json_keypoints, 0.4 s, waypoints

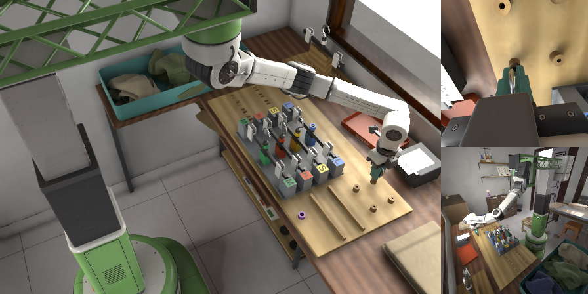R 826 -218 63, 0 0 -100, -100 -1 0, 9. Base. Camera -27 -802 1223, 28 60 -75, 90 -44 -2
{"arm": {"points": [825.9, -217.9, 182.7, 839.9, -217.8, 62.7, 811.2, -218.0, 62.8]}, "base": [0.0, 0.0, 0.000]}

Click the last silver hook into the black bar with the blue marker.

{"arm": {"points": [826.2, -216.6, 198.3, 835.8, -217.8, 78.3, 815.7, -218.1, 78.3]}, "base": [-0.1, 0.0, 0.000]}
